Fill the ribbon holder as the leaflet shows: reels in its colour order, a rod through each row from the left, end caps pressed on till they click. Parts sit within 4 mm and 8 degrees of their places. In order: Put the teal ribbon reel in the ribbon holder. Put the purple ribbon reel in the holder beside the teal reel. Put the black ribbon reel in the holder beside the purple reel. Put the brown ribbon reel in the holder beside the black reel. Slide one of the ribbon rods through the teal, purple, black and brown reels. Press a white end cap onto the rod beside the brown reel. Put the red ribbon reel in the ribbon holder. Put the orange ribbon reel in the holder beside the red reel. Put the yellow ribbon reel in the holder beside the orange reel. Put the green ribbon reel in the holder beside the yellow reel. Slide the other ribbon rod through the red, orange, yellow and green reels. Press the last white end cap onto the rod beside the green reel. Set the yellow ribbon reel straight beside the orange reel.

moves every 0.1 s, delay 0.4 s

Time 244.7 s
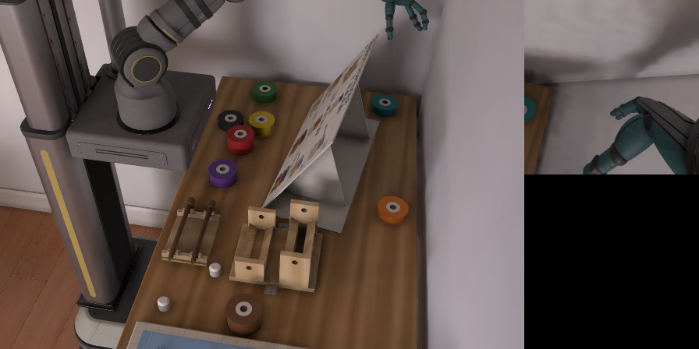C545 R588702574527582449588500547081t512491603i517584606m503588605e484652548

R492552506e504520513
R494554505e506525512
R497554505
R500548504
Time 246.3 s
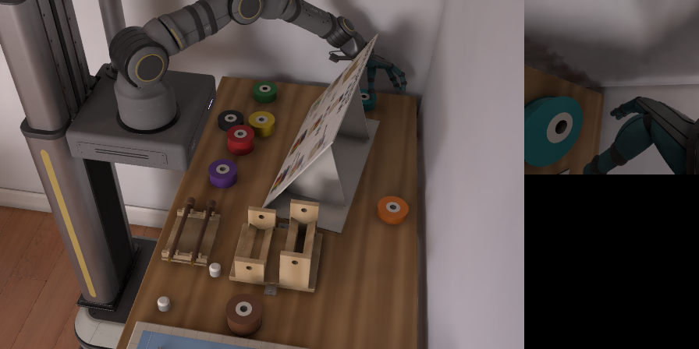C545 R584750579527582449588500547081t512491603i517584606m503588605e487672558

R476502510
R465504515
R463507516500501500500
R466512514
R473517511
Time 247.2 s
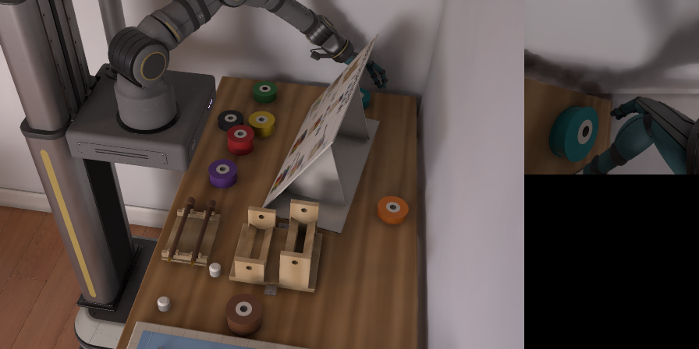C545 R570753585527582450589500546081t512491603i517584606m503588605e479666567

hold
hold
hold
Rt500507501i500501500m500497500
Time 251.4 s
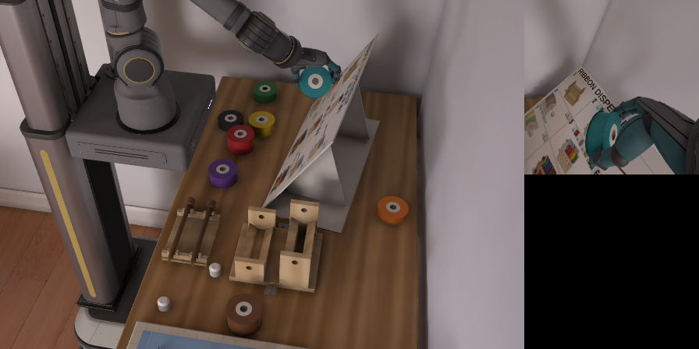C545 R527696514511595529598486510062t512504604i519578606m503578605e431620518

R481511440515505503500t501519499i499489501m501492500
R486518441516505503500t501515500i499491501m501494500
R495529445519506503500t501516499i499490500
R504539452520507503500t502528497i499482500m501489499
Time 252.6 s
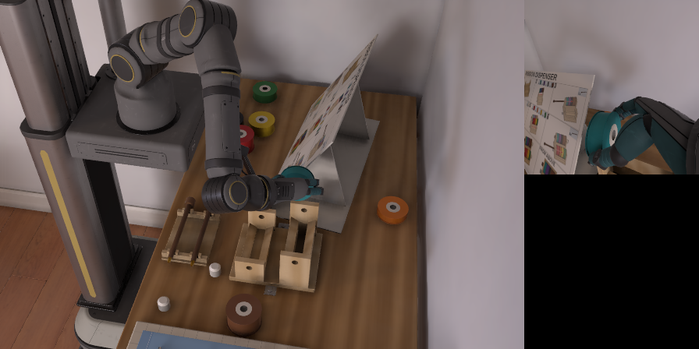C545 R518719459513562577599498485062t513504604i517578605m503578605e476649489

Rt500518499i499489501m501493500
Rt500514500i499491501m501494500
Rt500515499
R501500500t501528497i499482500m501489499
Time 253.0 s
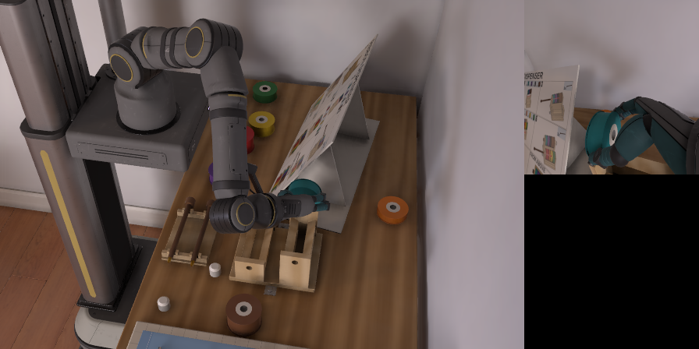C545 R521724457514557581598500482062t513504605i517578605m503578605e478655486

Rt503543490i499472497m501484498
Rt504548486i499467495m501481497
Ri499468496
hold
hold
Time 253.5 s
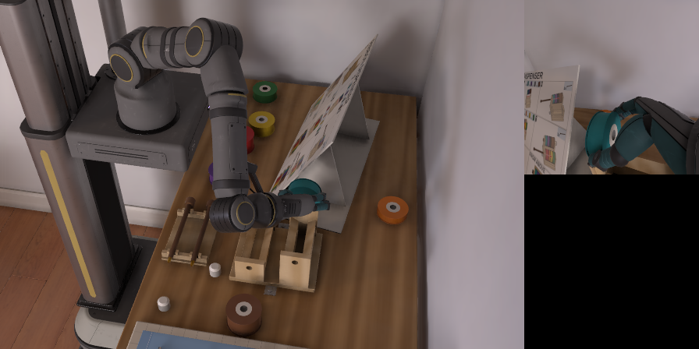C545 R521724458515558580598500482063t513503604i517578606m503579605e478655486

Rt503545488i499470497m501483498
R500501500502500499500t502537492i499476498m501486498
R500504500505500499500t501529496i500482500m501489499
R501511501506500499500t501521498i500487500m501492499
R501519501506500499500t500515499i499492500m501494499
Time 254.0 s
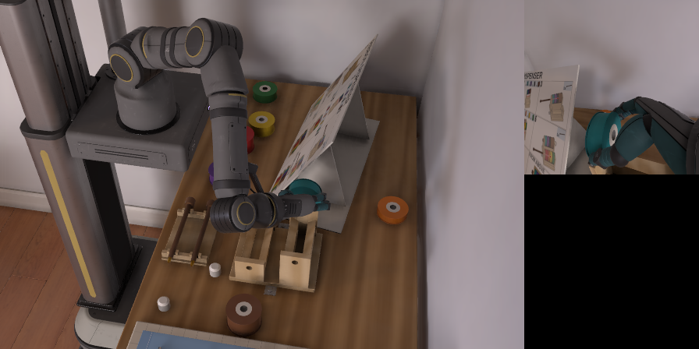C545 R521724458515558580598500482062t513504605i517578606m503578605e478655486

R501526501504500499500m500494500
R500530501t501523498i499486500m500491499
R501529501t503537493i499475499m500486499
R500524501t504547487i499467497m501481498
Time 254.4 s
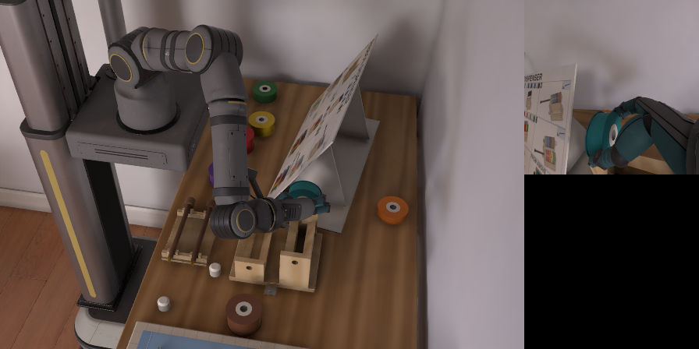C545 R521727458515553583598500482063t512503604i518578606m504579605e478657484

R500516501t504548486i499467496
R500508501
hold
Rt504543489i499472497m501484498
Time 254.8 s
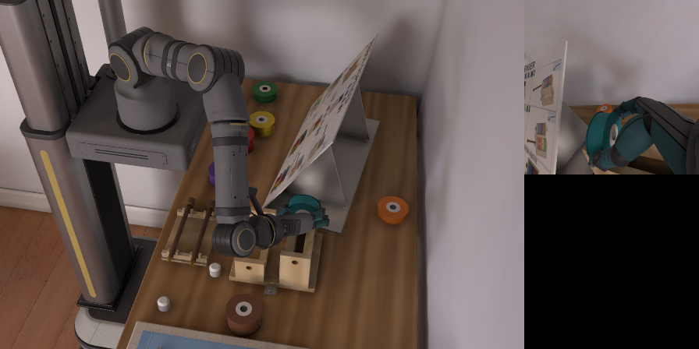C545 R521737458515550585598500482062t512503604i518578605m503578605e479665480

R500500500t503535494i499477499m501487499
Rt502527497i499483500m500490499
Rt502520498i499488500m500492499
Rt501513500i499492501m500495500
Rt500505500i500497500m501498500
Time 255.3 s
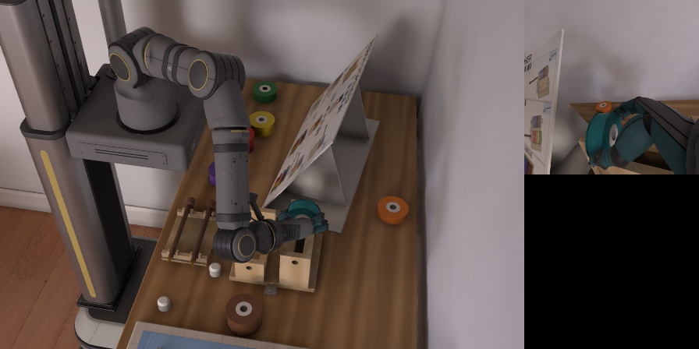C545 R521740458516551585598500482062t512503604i518577606m503578605e479668480

Rt499500500i501500500m501500500
Rt499500500i500501500m500501500
Rt500499500i500502500m500502500
Rt500499500i500502500m500503500
Rt501495499i500505500m500506500
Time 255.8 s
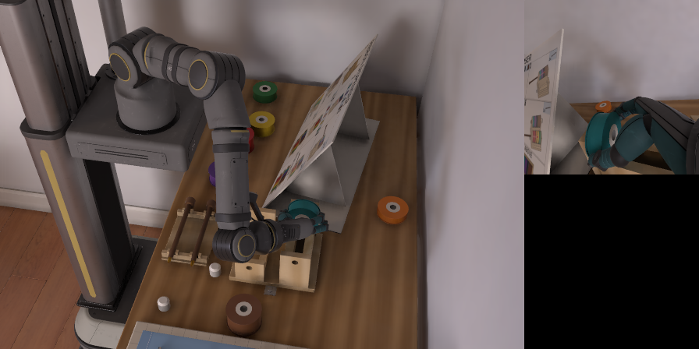C545 R521740458516551585598500482064t513502604i517578606m503579605e479668480

Rt501489499i500508499m500509500
Rt501489499m500507500
Rt500494500
hold
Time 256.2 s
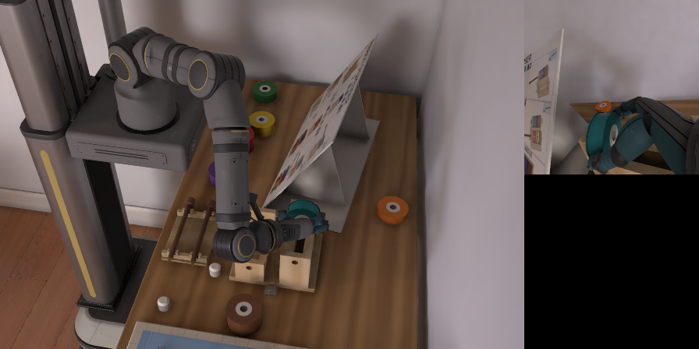C545 R521740458516551585598500482068t512500604i518581605m503581605e479668480

Rt500502501
Rm500499500
Ri500499500
R500497500
R500485500m500499500e501492504
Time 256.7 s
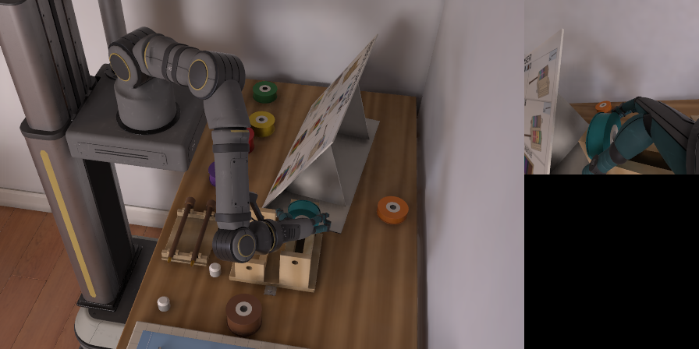C545 R521740458516551585598500482081t513489603i518589604m503590605e479668480

R501470500e501482510
R505456501497500502500
R509448501494500504500
R516444502489499506500
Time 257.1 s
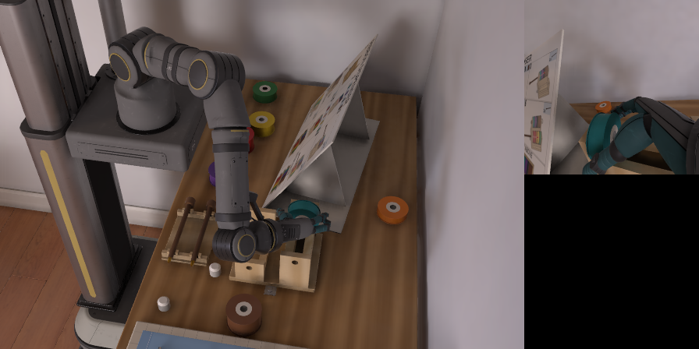C545 R521740458516551585598500482081t513491604i518587605m503589605e479667480

R521442502486499507500
R524442503484500509500
R523445504484500509500
R516462503488500506500e497482523
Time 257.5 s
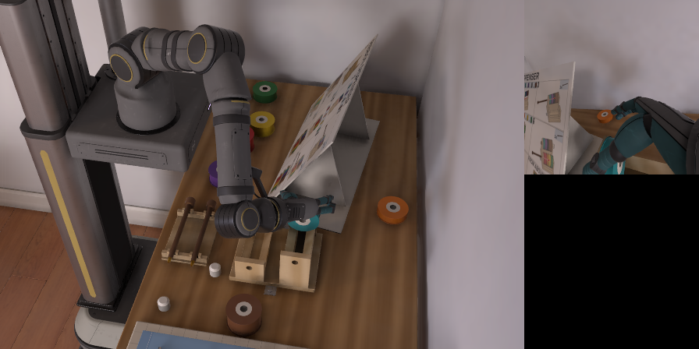C545 R523724458514555582598502482081t513491604i518588604m503588605e479658485

hold
hold
hold
R500500500
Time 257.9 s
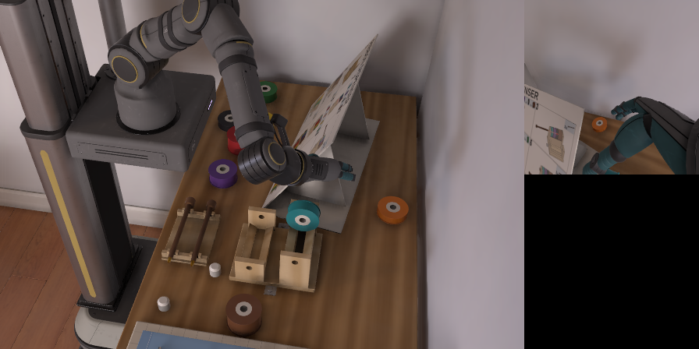C545 R531704459507572569598509481081t513491604i518588604m503588605e476644497

R502497501499500500500t500505501i500495501m500497500
R510483507494501503500t500511501i500488501m500491500
R518469515488501507500t500514500i500486500m500488500
R523463526483501510500t500511500i500488500m500488500
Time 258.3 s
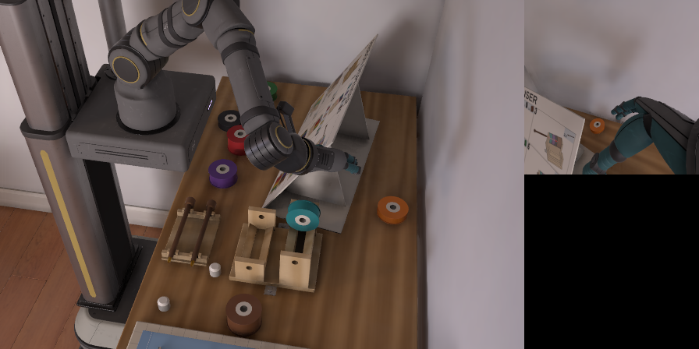C545 R532702459506574567598509481081t513491604i518588604m503588605e476642500

R524467535481500510500t500510500i500488500m500488500
R522478546482500509500t500512500i500487500m500488500
R520487554483500509500t500513500i500489500m500488500e486484546
R517497559484500509500i500495500m500489500
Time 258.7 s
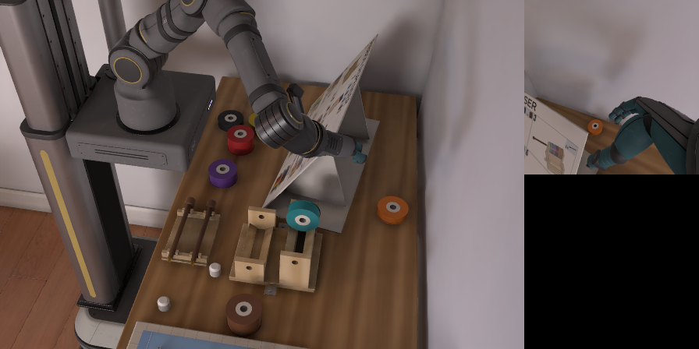C545 R536695462502580560597513479061t513503605i518575605m503578605e475639504

R516502560485500508500t500503500i500497500m500495500
R515505561486500507500i500499500m501500500
R515506561487500507500t500510497i500492498m500498499
R515506560487500508500t500502500i500499500m500498500e497506537
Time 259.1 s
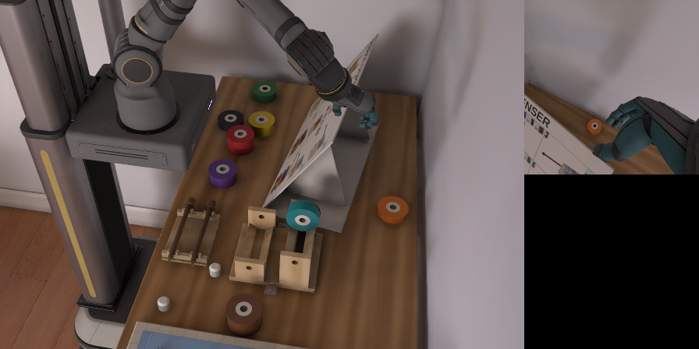C545 R544688479492591540595519475033t513516605i518561605m503564605e470632519

R515506558487500507500t500508498i500496499m500497499e502511538
R512505549489499506500t500497501i500503501m500500501
R509504537491500505500
R505502520495500503500
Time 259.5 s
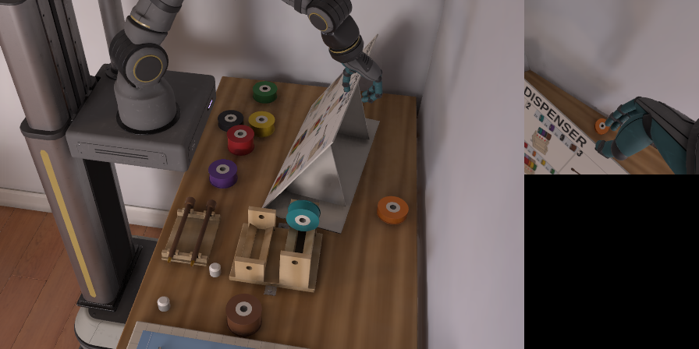C545 R549690501483596523593523471023t513523604i518556604m504560605e465629533

R502501508
R500500501
hold
hold
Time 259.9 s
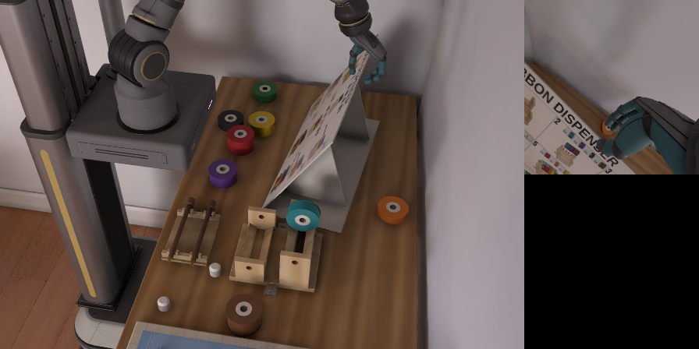C545 R553692518476597510591526468024t513522604i518558605m504559606e466633545

hold
hold
R500500498
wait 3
R496510500
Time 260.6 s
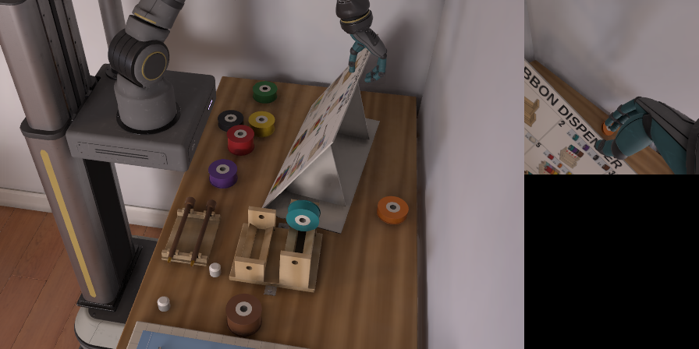C545 R553692519476597509591526468026t513521605i518558605m504559606e466634547

R493521501
R492527502
R493525501
R495516500
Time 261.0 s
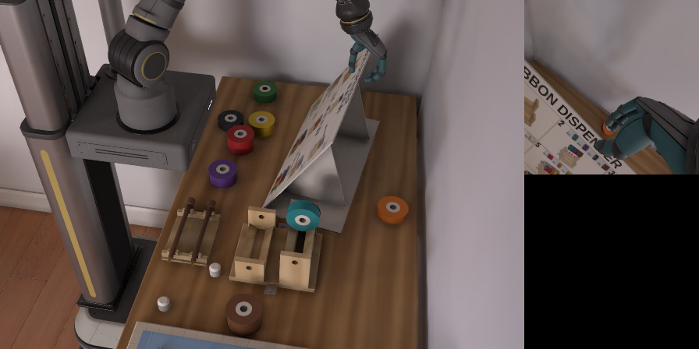C545 R553692519476597509591526468026t513521605i518558605m504559606e466634547

hold
R500501500
hold
R500500499
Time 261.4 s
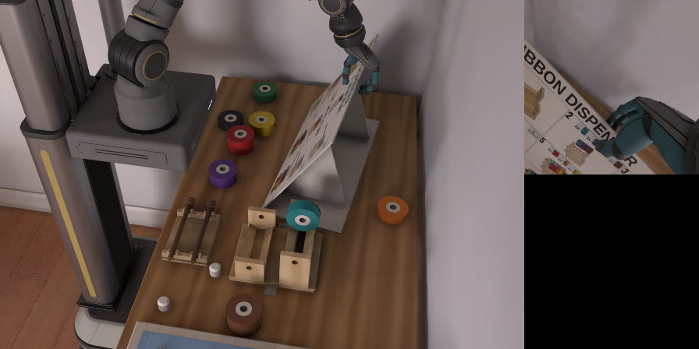C545 R550701519476597509591526468026t513521605i518558605m504559606e465634548

Rt500503500i500497500m500496500
Rt500506500i500495500m500494500
Ri500495500m500494500
Rt500505500i500495500m500494500
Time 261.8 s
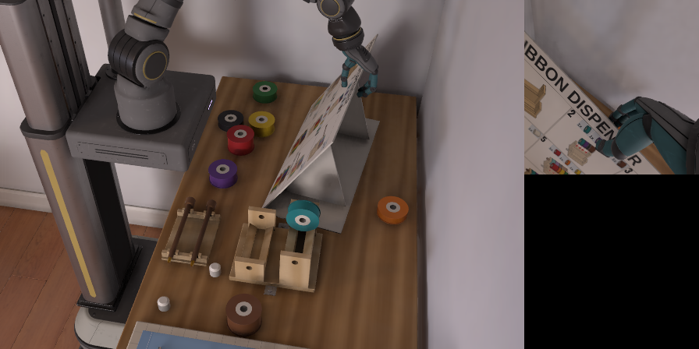C545 R550702520476597509591526468026t513521605i518558605m504559606e465634548

Rt500504500i500495500m500494500
Rt500504500i500495500m500494499
Rt500505500i500494500m500494499
Rt499505500i500494500m500494500
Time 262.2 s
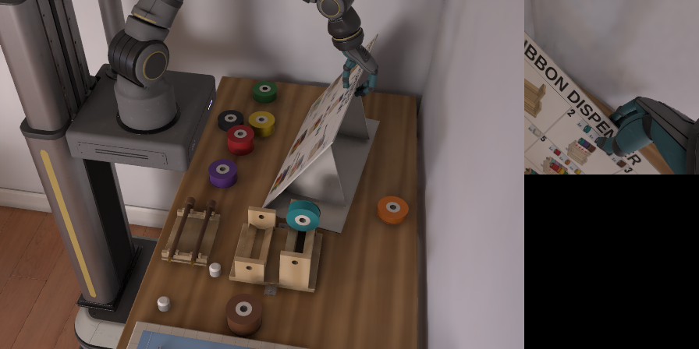C545 R550702519476597509591526468015t513526605i518554605m504553606e465634548

Rt499505500i500494500m500495500
Rt500502500m500499500
Rt502516493i499489495m500495496
Rt504531483i498480488m501490493
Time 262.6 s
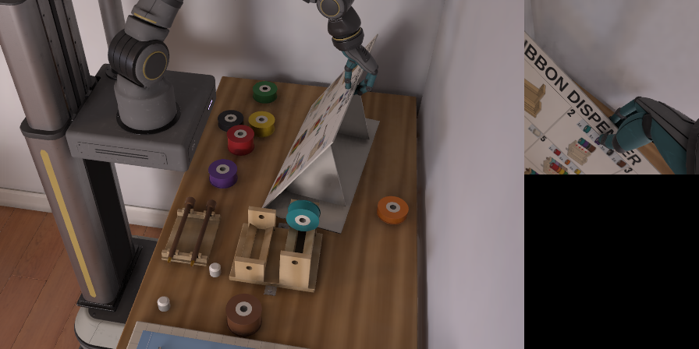C545 R550702519476597509591526468004t513531605i518547606m504546605e465634548

R499499500t506539473i497474483m501486491
R492495502499500496500t506537475
R484490505498500493500m499485491
R478487507497500491500e461483502
